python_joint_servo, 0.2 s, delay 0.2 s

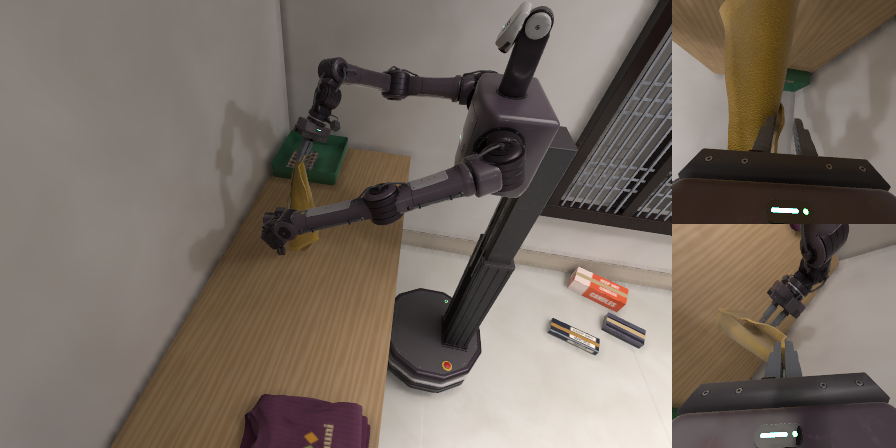R joints 84 6 -60 61 -79 -18 174, 637 95 505, 32 44 -84, 51 66 55, 3. L joints 69 19 -99 19 -23 71 46, 691 141 297, 16 -91 -37, 98 18 0, 27. Torso joints 937. Base. Camera 338 999 1145, 14 -70 -70, -98 -21 2
right.servo_j([1.469, 0.099, -1.041, 1.070, -1.371, -0.319, 3.036])
right.gripper.move(0.003)
left.servo_j([1.196, 0.327, -1.734, 0.324, -0.396, 1.242, 0.800])
left.gripper.move(0.027)
torso.move(0.937)
base.move(0.000, 0.000, 0.000)

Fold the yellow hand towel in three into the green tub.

right.servo_j([1.468, 0.099, -1.041, 1.071, -1.371, -0.320, 3.038])
right.gripper.move(0.000)
left.servo_j([1.197, 0.330, -1.730, 0.334, -0.404, 1.234, 0.794])
left.gripper.move(0.016)
